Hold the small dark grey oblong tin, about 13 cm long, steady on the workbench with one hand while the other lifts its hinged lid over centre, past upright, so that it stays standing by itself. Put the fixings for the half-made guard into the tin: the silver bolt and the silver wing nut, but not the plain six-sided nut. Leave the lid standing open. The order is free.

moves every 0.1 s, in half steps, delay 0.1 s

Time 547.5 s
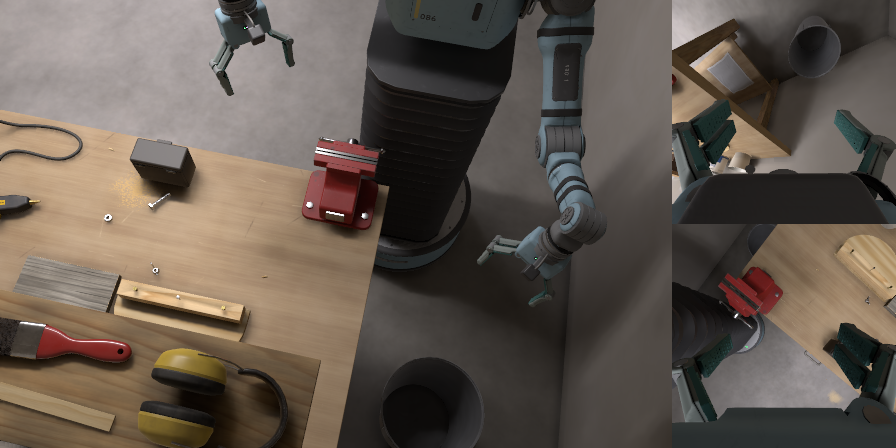C568 R464740425516593468411499455120e445693502 L590794340466592483572514432120e616768404

hold
R500506500 L500504500
R500518500e500518500 L500518500e500518500
R500528500e504526501 L500530500e500532500
R500530500e506528502 L500530500e501534498
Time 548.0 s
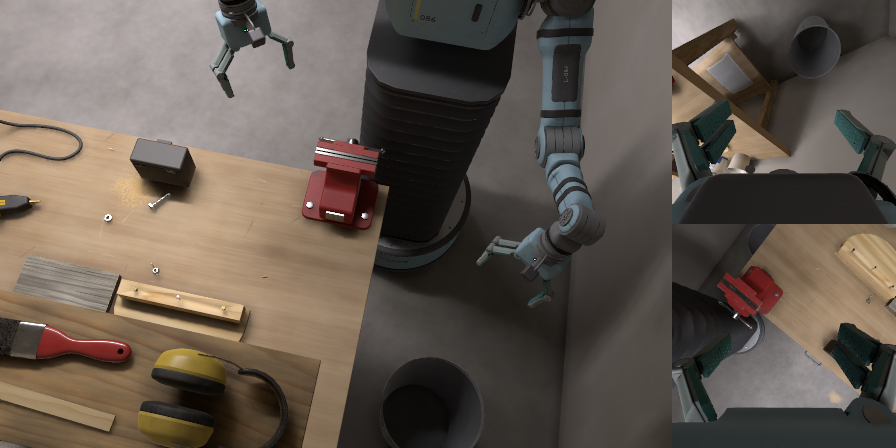C568 R464741425516593468411499455120e445695502 L590796340466592483572514432120e616769404

R500516500e502516501 L500514500
hold
hold
hold
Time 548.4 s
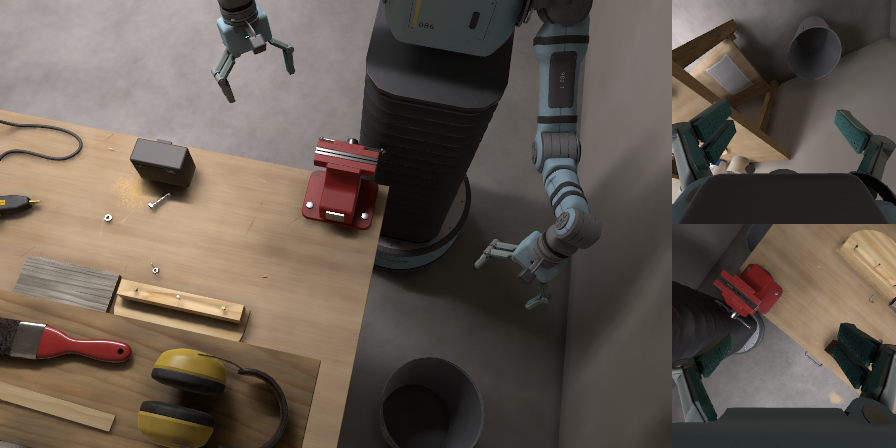C568 R464746425516593468411499455120e445698502 L590800340466592483572514432120e616773404

hold
hold
R503500499
R509500493498498495500
R518500481492496488500
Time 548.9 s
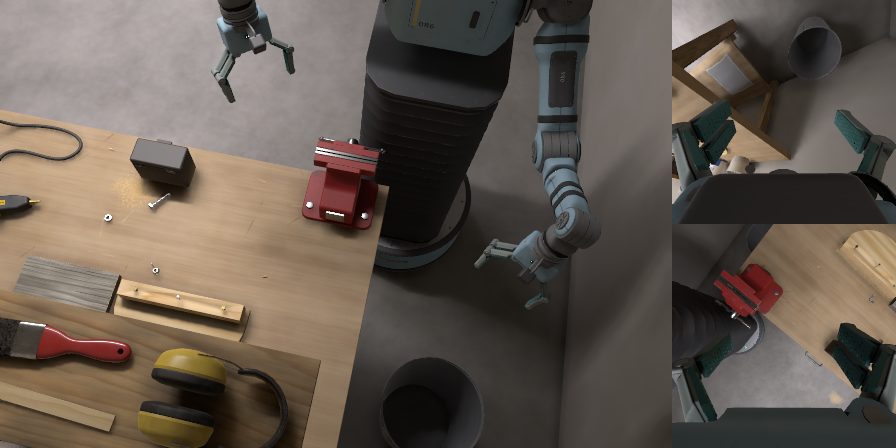C568 R464746425516593468411499455120e445698502 L589800340466592483572514432120e616773404

R526500469485496482500
R536496456482496474500
R542492443476498468500
R542484432470500461500
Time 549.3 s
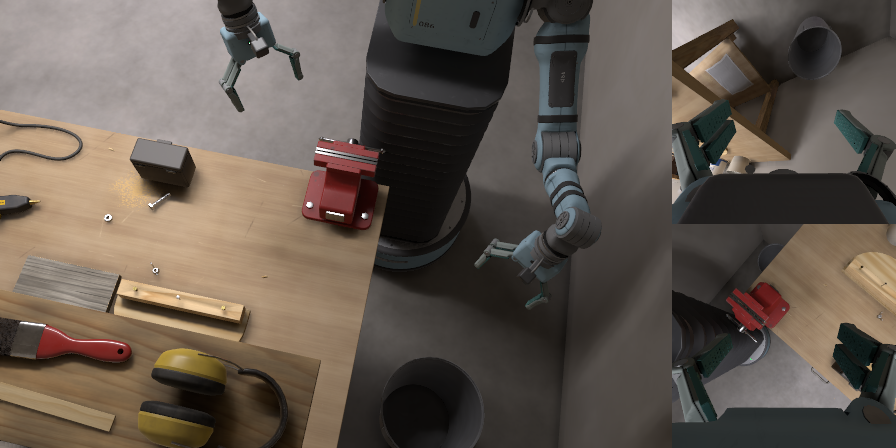C568 R469746419528588461413506452120e444699500 L589800340466592483572514432120e616773404

R539476423463506456500
R526468412460514453500
R506462404455524449500 L500500500
R476462399455534449500
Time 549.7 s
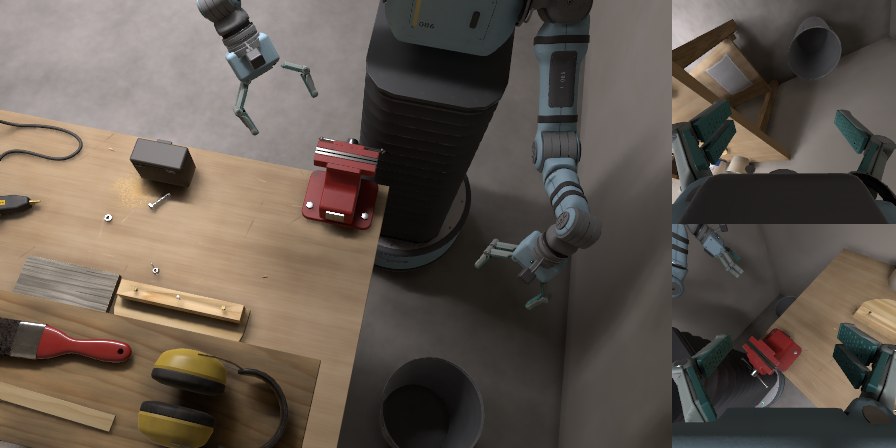C568 R477742406547569444415518451120e441704497 L590800340466592483572514432120e616773404

R440468397454548451500
R394486405461566456500
R351514419468582458500
R316552449479594464500e489562494
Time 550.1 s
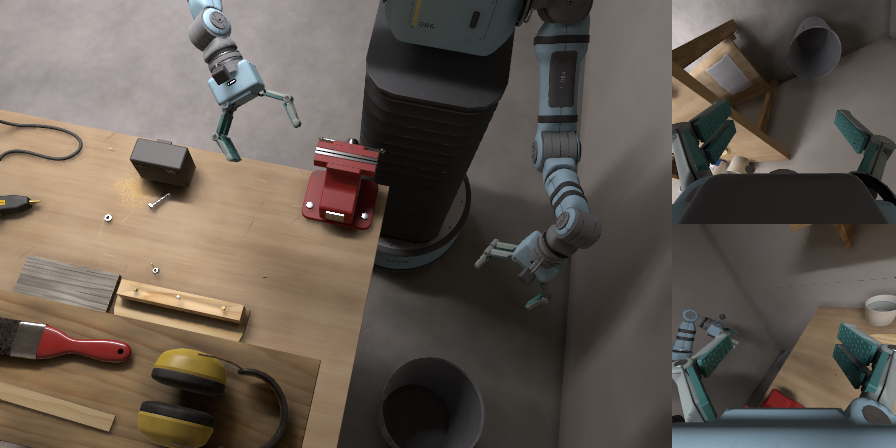C568 R466736383540527413412538471120e438715494 L590800340466592483572514432120e616773404

R286594489493604472500e494556500
R268620540509614471500e499560504
R262588583501624456500e500568511
R283528603478626432500
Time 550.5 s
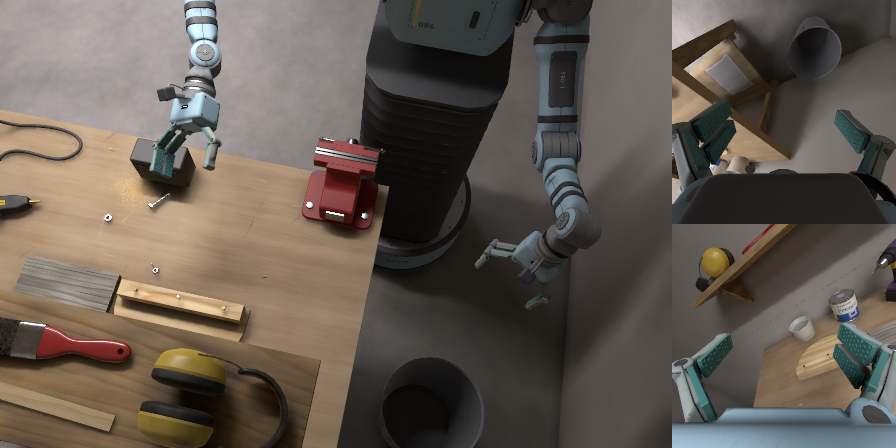C568 R424752380478517404423558528120e436729494 L590800340466592483572514432120e616773404

R339486596454610417500
R395488576443596406500
R450512550444580403500
R498532518450564398500
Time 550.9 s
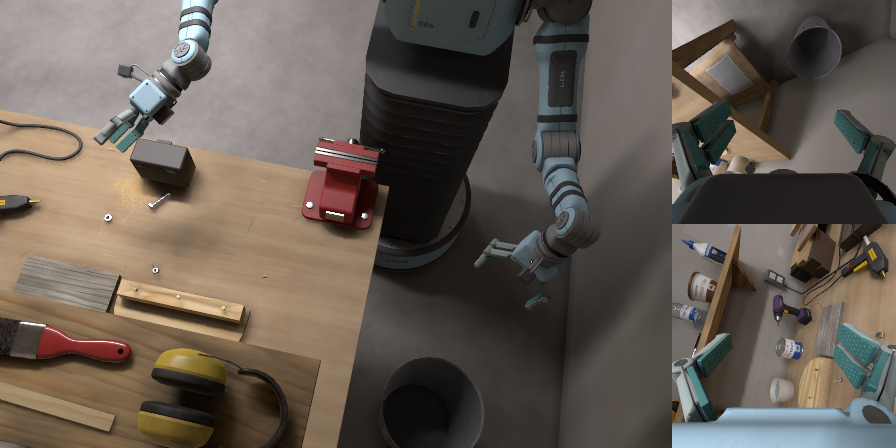C568 R388754398427528438500591541120e437744493 L589800340466592483572514432120e616773404

R535538492455554396500
R542542486454560393500
R514552507452584395500
R482564536461602411500
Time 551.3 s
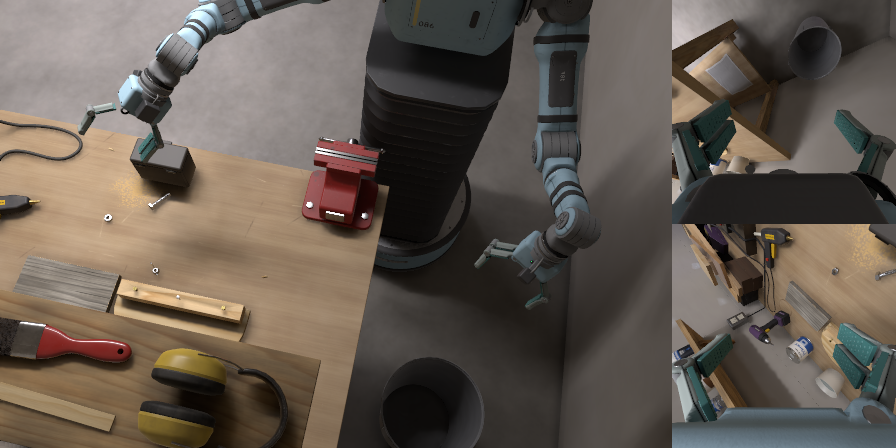C568 R391762399439563453574567494120e441755476 L590800340466592483572514432120e616773404

R473568556471608428500
R480566561481606442500
R492562557487600448500
R503556550491592456500
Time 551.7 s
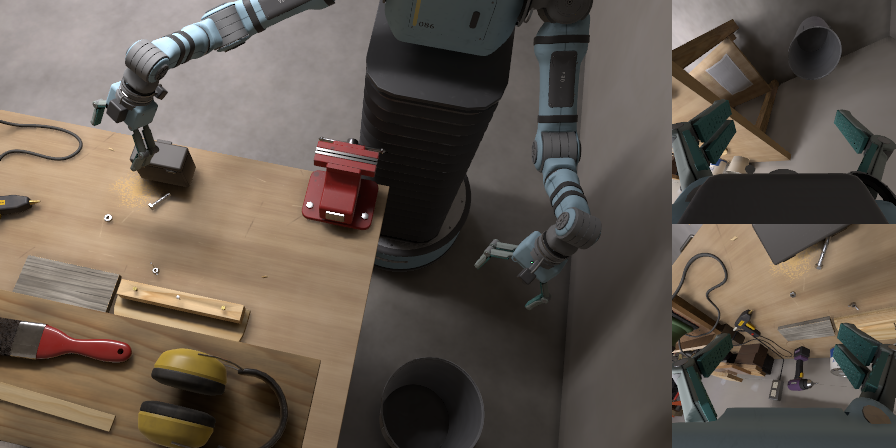C568 R387776408455586475566514427120e443755466 L589800340466592483572514432120e616773404

R513548541496582464500
R518538537500572470500
R520530531501560475500
R518526526503550480500
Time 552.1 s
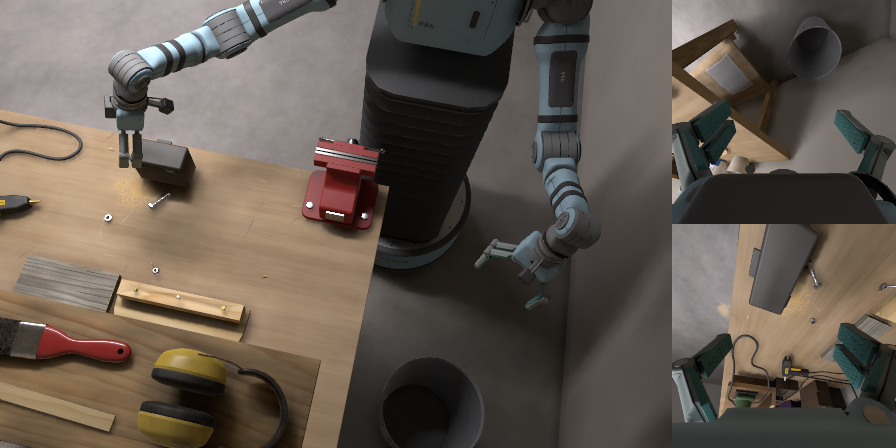C568 R389786417472596494513497401120e444753461 L590800340466592483572514432120e616773404

R515520518504538484500
R512514513502528488500
R510506508502516494500
R505502504
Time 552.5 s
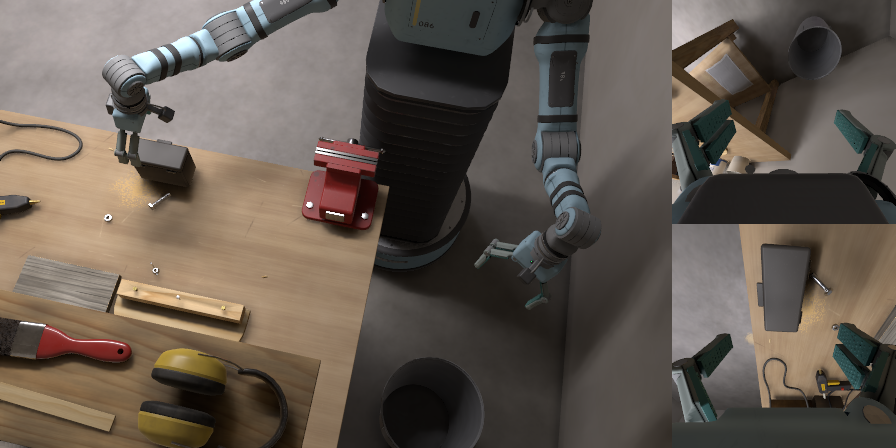C568 R392791421484599502482499402120e444752459 L589800340466592483572514432120e616773404

R502500501
R500500500500500500500
hold
hold
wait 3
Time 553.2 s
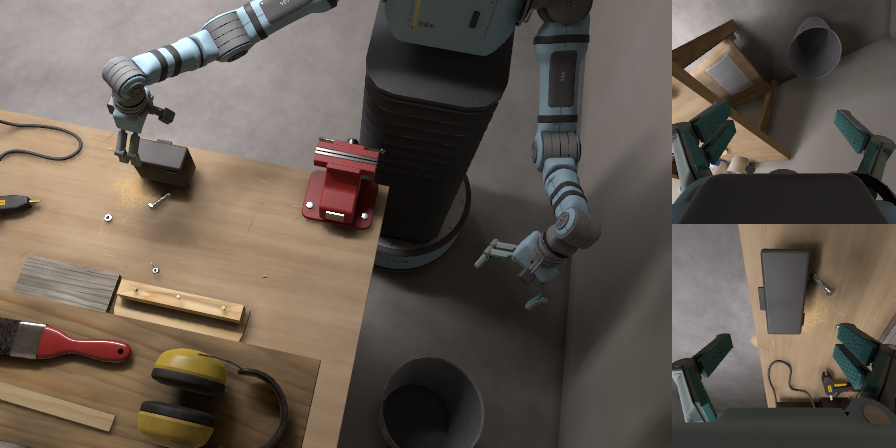C568 R393791422484599503479500402120e445752458 L590800340466592483572514432120e616773404

hold
R497520501500500500491 L493504502497510501496
R496542500501500498477 L486506503493522502490
R494564500501502498500 L479510505489530500500
R491572501500502500479 L477510504489534502493
R491564501 L475512504489536502500
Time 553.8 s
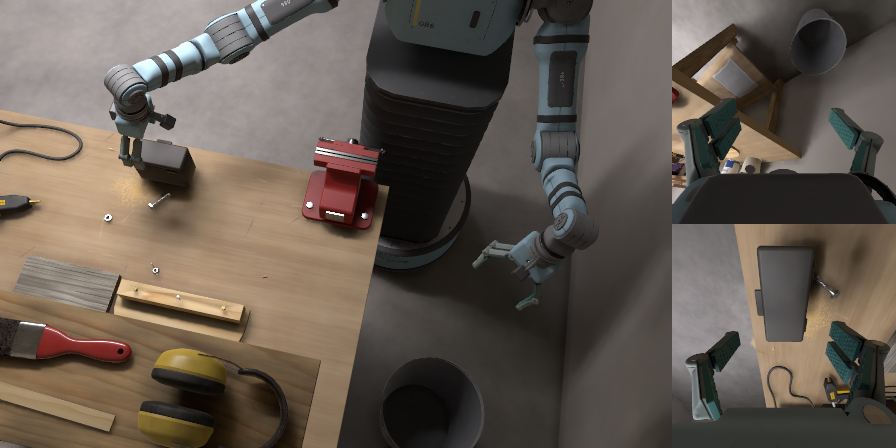C568 R392797422485599504479500402106e445753458 L588801340463592483564512424110e615774404

R492550499 L475510505486536503494
R493542502 L475510505486536503500
R493540502499500502496 L476510506486536503494
R494538500 L476510506486536503500
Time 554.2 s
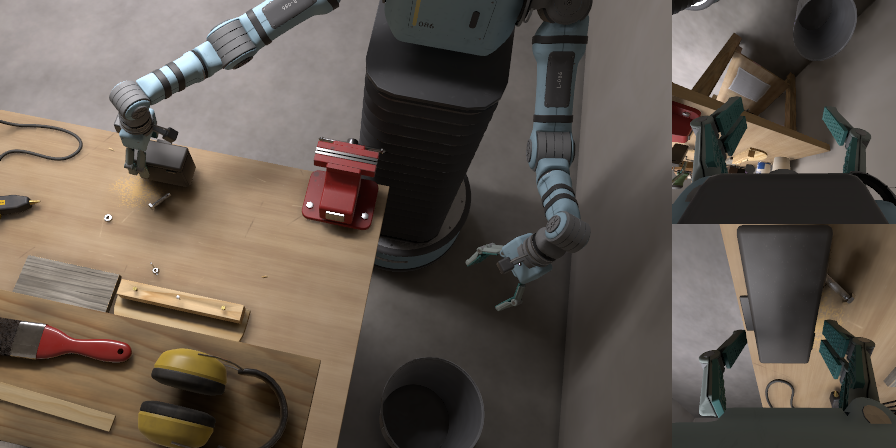C568 R390811422486599504478501402092e447755456 L582804341457589486539504408098e614775405

R494532500 L476510506486534503496
R496520500 L476508506486530503500
L481506506488524504500
L490502503492514504500
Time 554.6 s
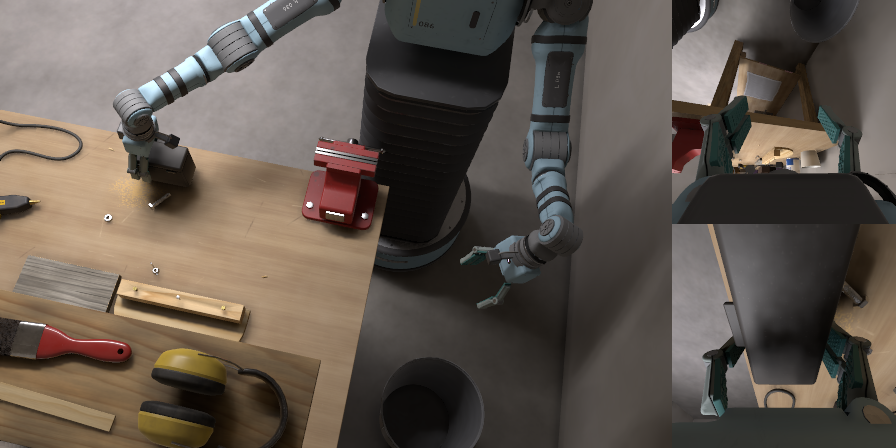C568 R390818422486599504478501402088e448754453 L577806342453587488517496402088e612776406

hold
L502500501
hold
R500500500500500500460
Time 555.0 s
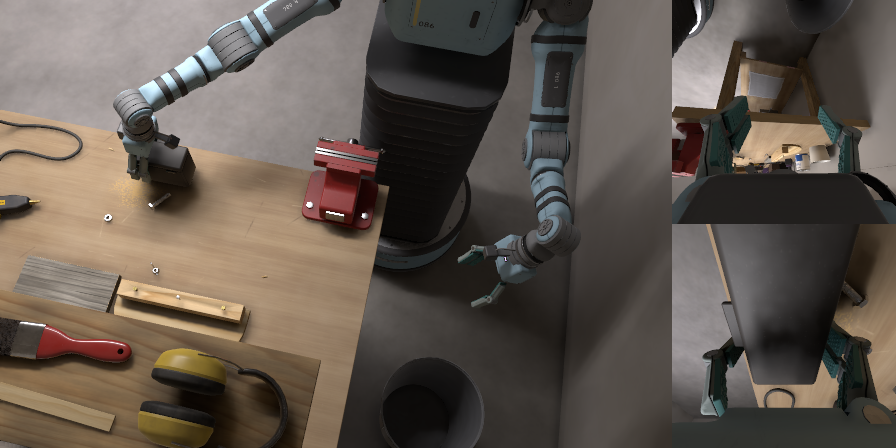C568 R389818422485599504478500402088e448754454 L575806343450586488509491401087e612777406

R498500499500500500460
R498500499499500502460
R500498500497500501460
R500500500498500499460
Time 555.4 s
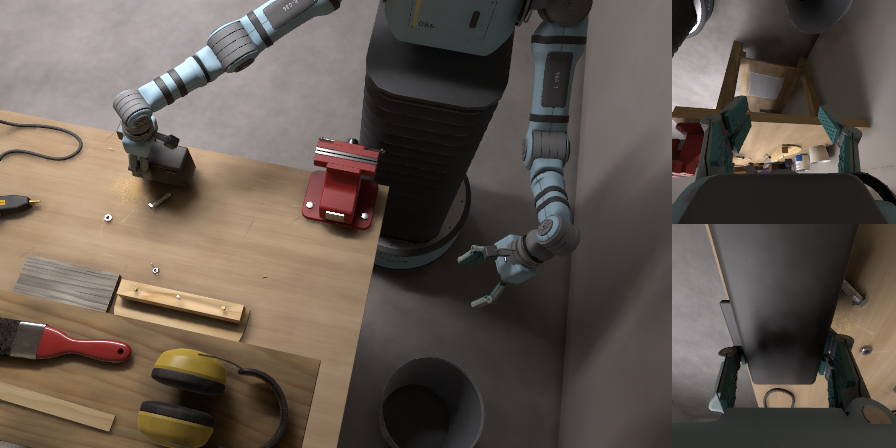C568 R389818422485599504478500402061e448754453 L575806343450586488509491401088e612777406

R500500500500500500490
R500500500500500500490
R500500500500500500490
hold
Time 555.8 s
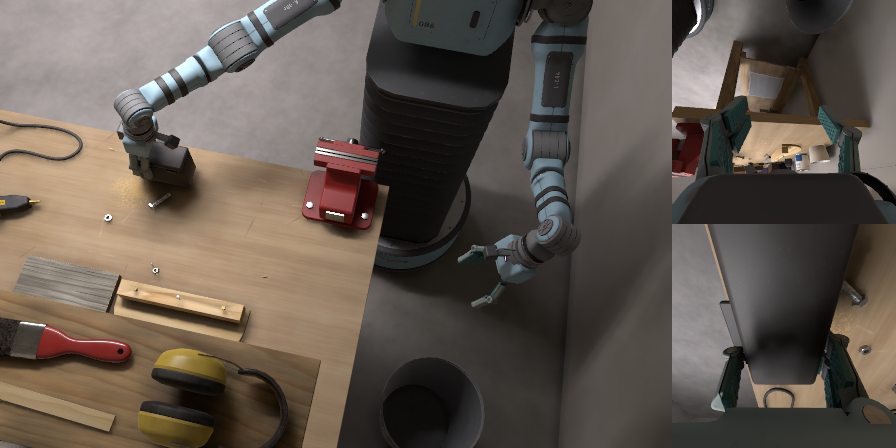C568 R389818422484599503478500402061e448754454 L575806343450586488509491401087e612777406

hold
hold
R508476495498502499500 L493502502496510500495
R523456485498506499500 L485504505491520501489
R544454463501510498500 L480506508488528504500
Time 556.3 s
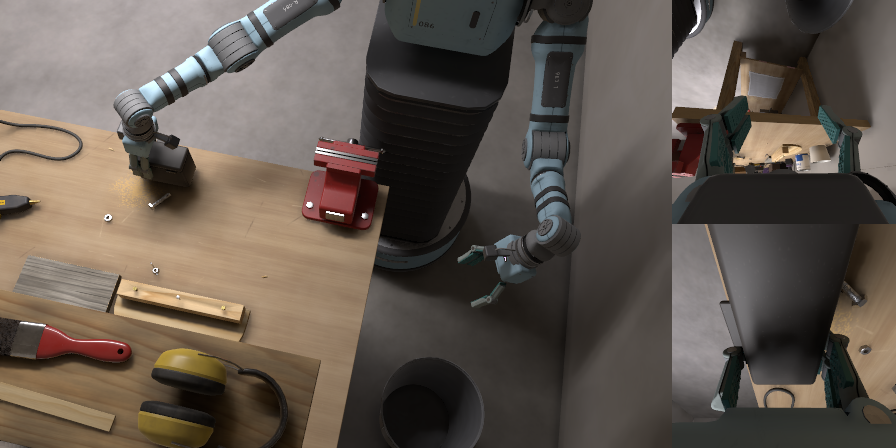C568 R390816422484599503478500403061e448755455 L575807343450586488507490401086e612777406

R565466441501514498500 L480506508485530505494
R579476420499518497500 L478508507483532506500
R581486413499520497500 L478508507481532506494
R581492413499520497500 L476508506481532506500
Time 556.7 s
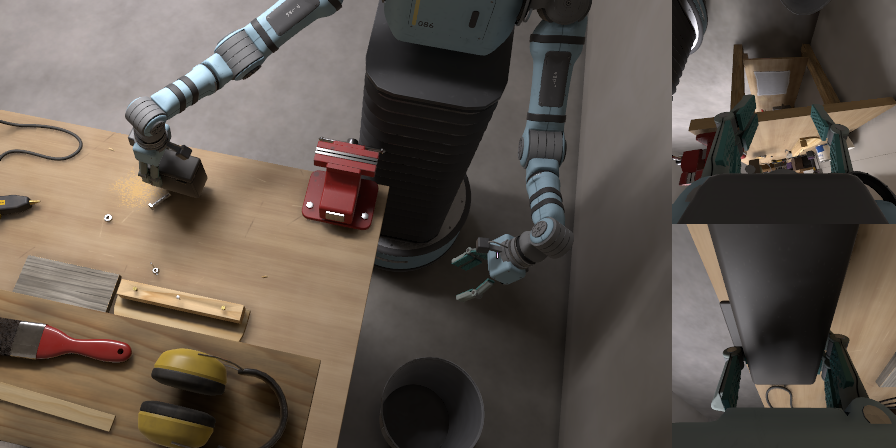C568 R401809411484599505468500405061e451759451 L570808345445583491486480403070e610777407

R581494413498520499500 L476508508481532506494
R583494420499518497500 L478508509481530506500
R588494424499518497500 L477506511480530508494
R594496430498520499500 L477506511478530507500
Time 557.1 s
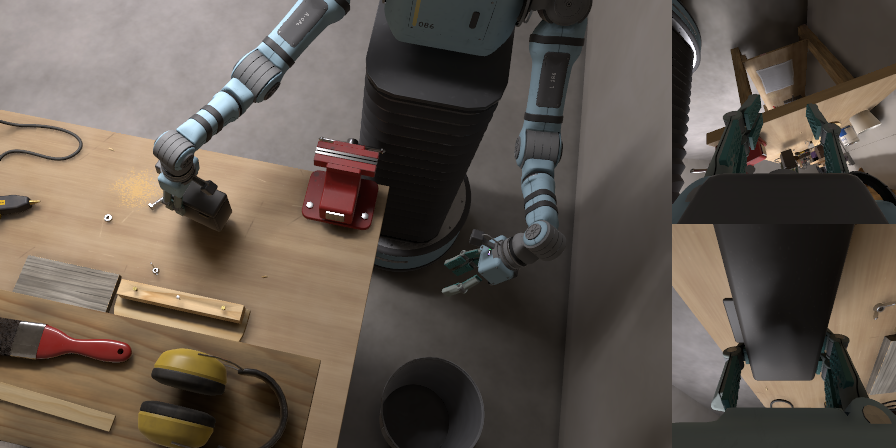C568 R418808393486599507455500411062e461757437 L565810346440580492466466413058e609778408

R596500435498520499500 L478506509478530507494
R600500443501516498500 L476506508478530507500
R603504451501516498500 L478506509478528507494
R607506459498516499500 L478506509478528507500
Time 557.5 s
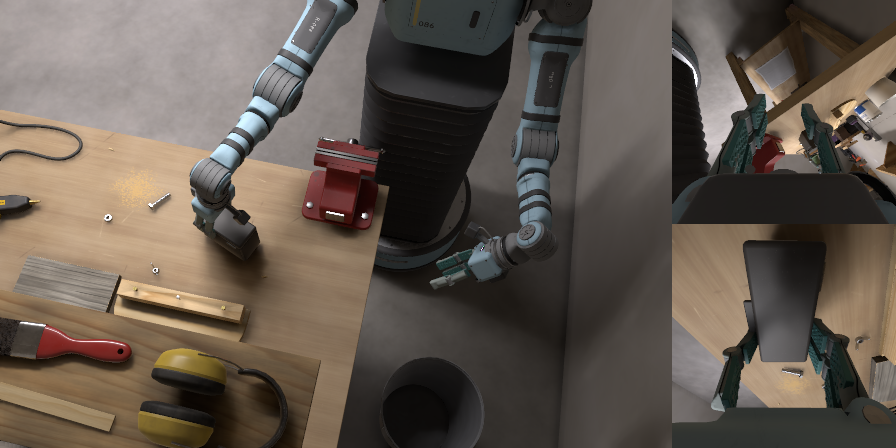C568 R438808379487599509443500418062e473756427 L559811348435575494450451429045e607780409

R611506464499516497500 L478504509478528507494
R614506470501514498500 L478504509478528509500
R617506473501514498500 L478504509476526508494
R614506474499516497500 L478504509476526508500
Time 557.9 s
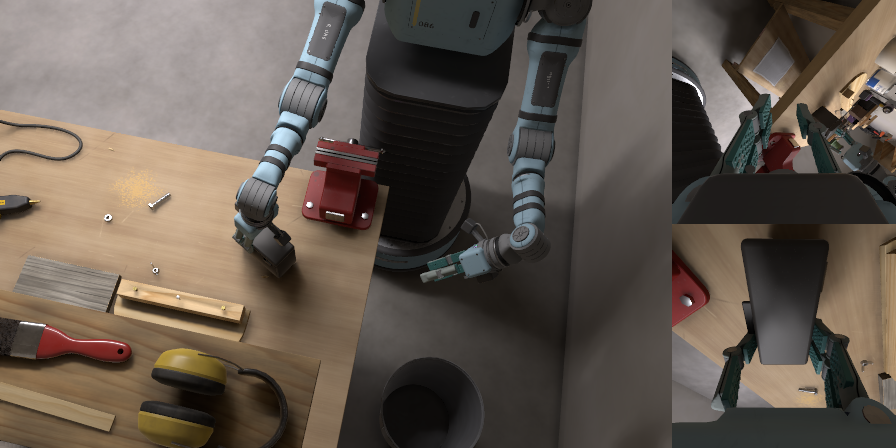C568 R461809371488599510434499425061e486759422 L555812350430571496440438450033e606780410

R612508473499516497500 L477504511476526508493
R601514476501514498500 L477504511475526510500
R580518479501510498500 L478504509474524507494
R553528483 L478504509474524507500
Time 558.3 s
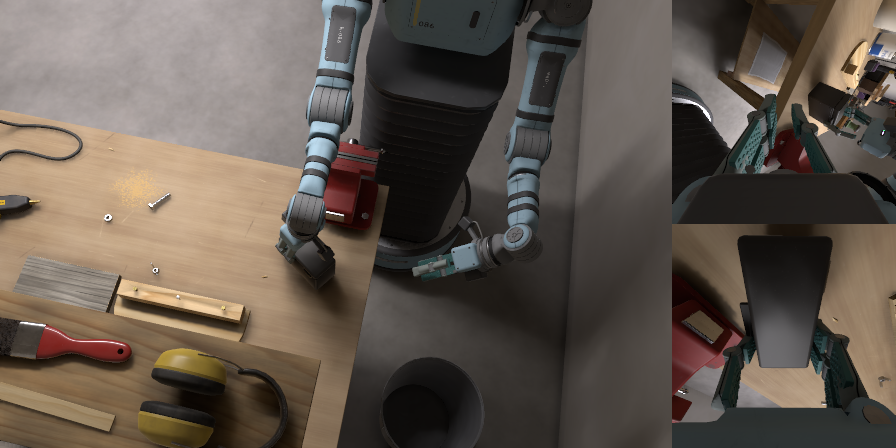C568 R483811366489599511426499433061e499758418 L550813352425566498437427474020e604782412

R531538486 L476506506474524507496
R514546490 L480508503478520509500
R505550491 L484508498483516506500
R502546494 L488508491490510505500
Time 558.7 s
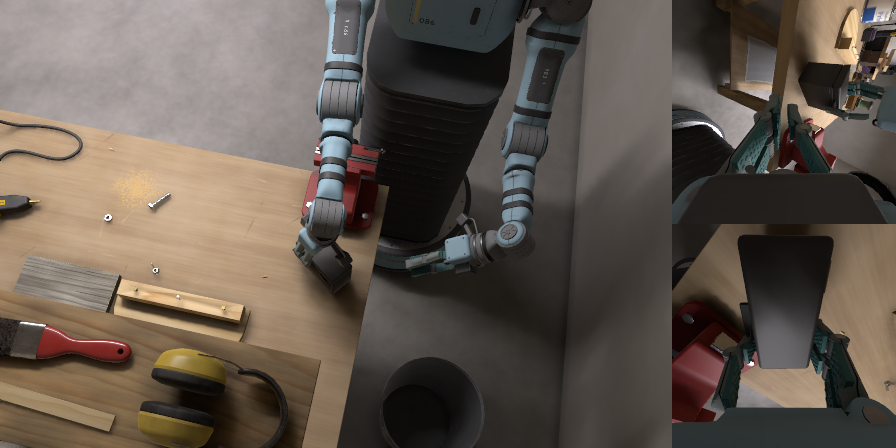C568 R491811364490599510424499435062e503752416 L545813355421561499439421499009e603783413

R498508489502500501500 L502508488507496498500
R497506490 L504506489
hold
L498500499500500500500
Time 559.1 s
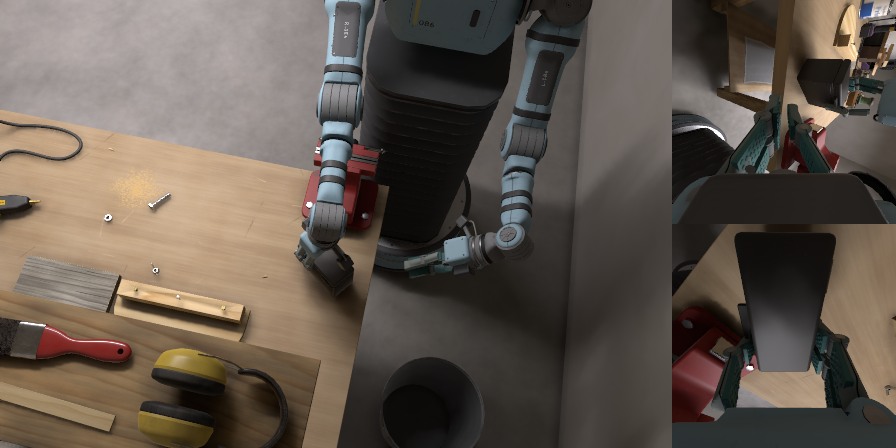C568 R491812362490599510424499435061e503752416 L545814354421561499439421500009e603783413

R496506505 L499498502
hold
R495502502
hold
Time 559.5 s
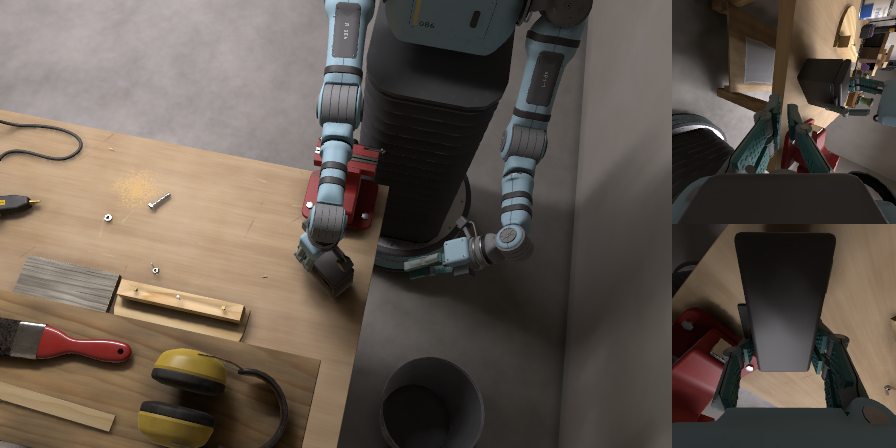C568 R491812362490599510424499435061e503752415 L545814354421561499439421500009e603783413

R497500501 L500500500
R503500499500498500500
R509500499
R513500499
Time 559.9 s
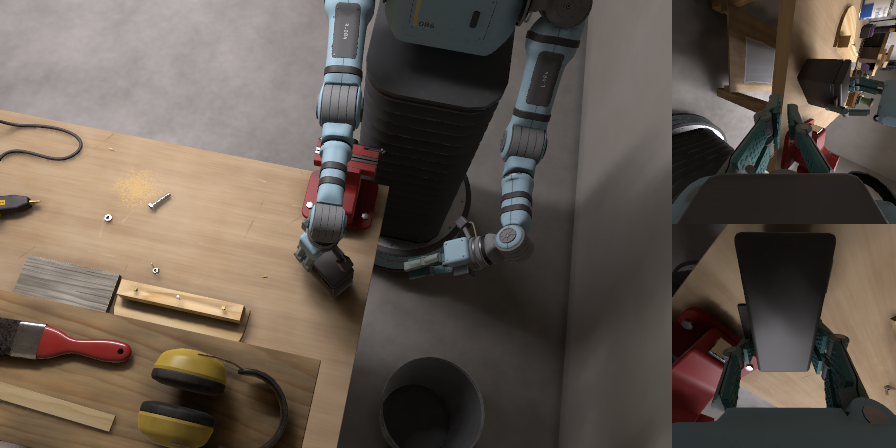C568 R491812362490599510424499435061e503752416 L545814354421561499439421500009e603783413

R514500497500498500520
R511500498
R504498500500498500500 L500500500
hold
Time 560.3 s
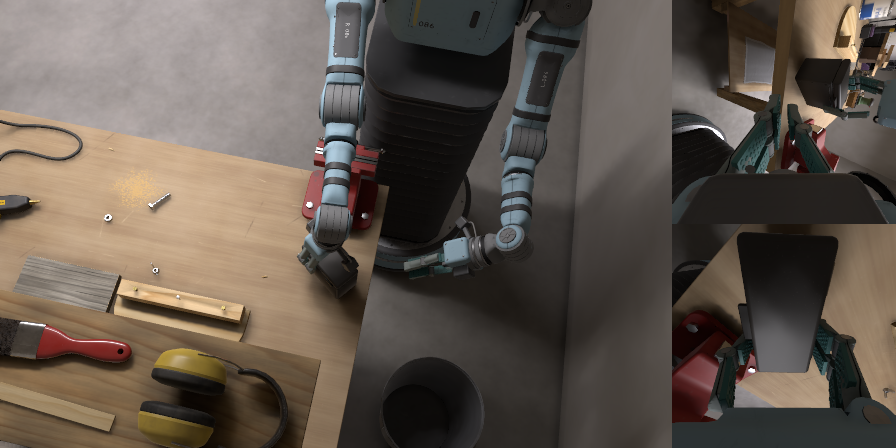C568 R494812361490599510425499434071e505751415 L545814354421561499439421500009e603783413

R498500499 L497500501497502501500
R498504499496500494500 L492500504490508503500
R500504500489500490500 L486502508483514505503
R500508500482500485500 L481502510476518506503
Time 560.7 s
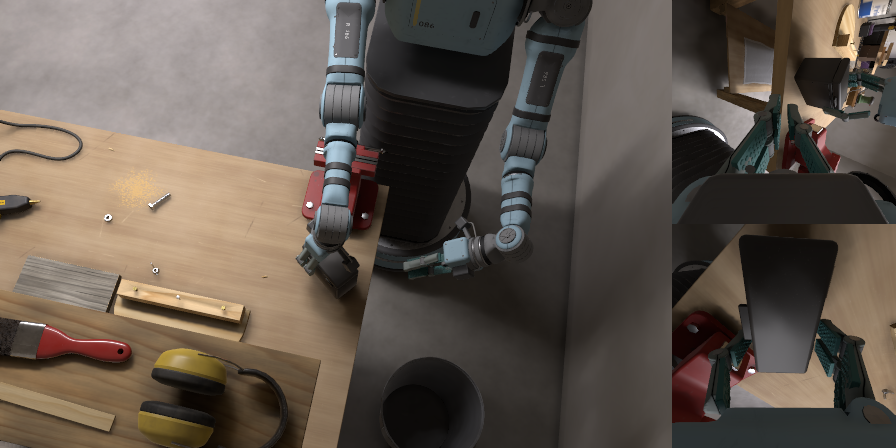C568 R494812361491599509425500434082e504752416 L544814354420560499440420504009e603783413

R500512500479500482500 L477502511471522509497
R500512500476500478500 L477502511471522510500
R502512501474500478500 L478502509469522510500
R502512501474500478500 L477502511469522510500
